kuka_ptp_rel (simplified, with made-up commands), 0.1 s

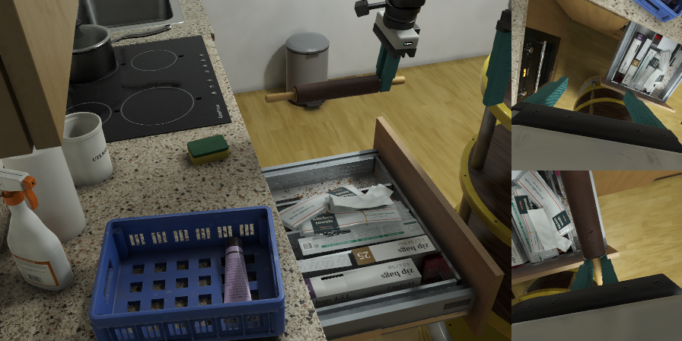R joints -3 24 -32 145 -15 4 -3, 363 -321 282, 5 -13 -99, -15 -98 12, 16. L joints -7 8 -5 112 -10 61 7, 499 176 516, 0 0 -100, 0 -100 0, 110. Camera 966 552 865, -25 -74 -62, -93 36 -5

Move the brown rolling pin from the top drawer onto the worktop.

R: PTP_REL {A1 1.31, A2 0.51, A3 2.29, A4 -1.90, A5 0.72, A6 1.56, A7 0.10}
R: GRIP(0.4)
